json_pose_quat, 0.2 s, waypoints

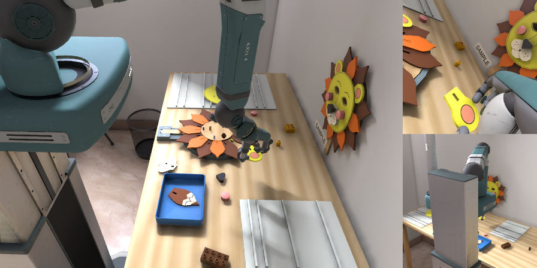R 460 234 80, 2 -4 -100, 85 53 0, 28, tips 16 18 107, 16 77 108, 6 45 64. Base. Camera 318 -428 695, -3 78 -62, 100 4 0
{"arm": {"position": [0.460, 0.234, 0.080], "rotation": [0.018, 0.485, 0.874, -0.011], "gripper": 0.028, "thumb": [0.016, 0.018, 0.107], "index": [0.016, 0.077, 0.108], "middle": [0.006, 0.045, 0.064]}, "base": [0.000, 0.000, 0.000]}

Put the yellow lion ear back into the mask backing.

{"arm": {"position": [0.449, 0.280, 0.081], "rotation": [0.037, 0.415, 0.909, -0.021], "gripper": 0.013, "thumb": [0.017, 0.027, 0.105], "index": [0.018, 0.066, 0.105]}}
